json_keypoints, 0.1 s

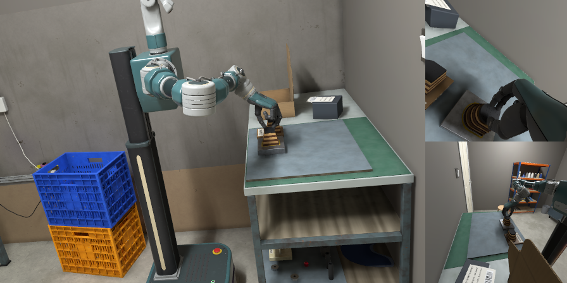R 444 -127 960, 1 0 -100, 100 -1 1, 18, tips 15 31 124, 23 63 125, 6 64 125, -10 40 66, -22 39 59. Camera 442 -1578 1458, -14 93 -35, 98 9 -15
{"arm": {"points": [442.8, -127.1, 1079.5, 425.2, -127.4, 959.3, 463.2, -127.6, 959.8], "thumb": [15.2, 30.5, 123.8], "index": [23.4, 63.2, 125.2], "middle": [6.4, 63.8, 125.2], "ring": [-10.0, 40.5, 65.8], "little": [-21.5, 39.2, 59.1]}}

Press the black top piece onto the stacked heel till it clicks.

{"arm": {"points": [442.8, -127.2, 1079.6, 428.6, -127.5, 959.4, 459.7, -127.8, 959.7], "thumb": [15.3, 36.2, 122.7], "index": [23.4, 59.3, 124.8], "middle": [6.3, 59.7, 123.8], "ring": [-9.9, 40.3, 63.5], "little": [-20.6, 39.2, 56.9]}}
